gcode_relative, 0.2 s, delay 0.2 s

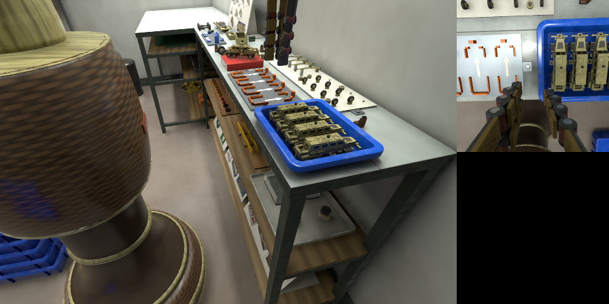R 512 -48 922, -1 0 -100, 1 -100 0, 29. Base. Camera 303 -500 1052, 16 77 -62, 97 -23 -4

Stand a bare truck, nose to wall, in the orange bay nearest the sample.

G91 G1 X8.9 Y-25.2 Z-7.9 A-0.4 B-0.5 C-0.4 S29.5
